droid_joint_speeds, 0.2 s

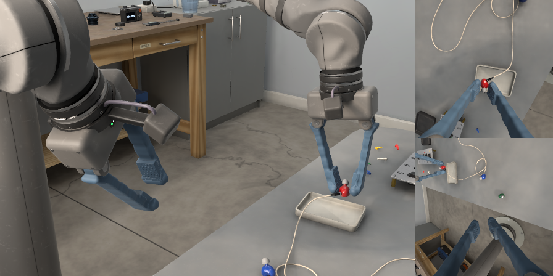R joints 64 35 -49 75 -124 112 161, 619 -167 973, -4 55 -83, 26 -80 -54, 20. L joints 90 7 -118 33 -92 79 -83, 758 153 883, 17 0 -99, -98 -8 -17, 16. Camera 973 -525 1251, -55 74 -39, 80 59 0

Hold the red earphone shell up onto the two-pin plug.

[0.00, 0.00, 0.00, 0.00, 0.00, 0.00, 0.00, 0.84, -0.01, 0.12, -0.03, 0.28, -0.04, -0.07, 0.20, 1.00]
